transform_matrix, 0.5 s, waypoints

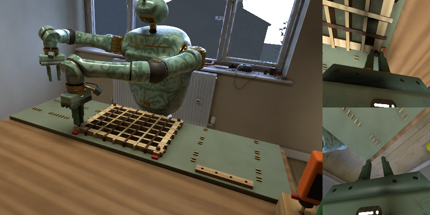R 480 -359 905, 0 0 -100, 93 -36 0, 30. L 631 4 840, 0 0 -100, 98 17 0, 13. Base. Camera 1102 632 1231, -80 -45 -39, -52 85 8
right matrix: 0.357 0.934 0.004 0.480 0.934 -0.357 0.001 -0.359 0.003 0.003 -1.000 0.905; gripper: 0.030
left matrix: -0.174 0.985 0.002 0.631 0.985 0.174 -0.004 0.004 -0.004 0.001 -1.000 0.840; gripper: 0.013
base: 0.000 0.000 0.000

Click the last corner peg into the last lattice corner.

right matrix: 0.356 0.934 0.004 0.480 0.934 -0.356 0.001 -0.359 0.003 0.003 -1.000 0.905
left matrix: -0.175 0.985 0.002 0.631 0.985 0.175 -0.004 0.004 -0.005 0.001 -1.000 0.831; gripper: 0.000
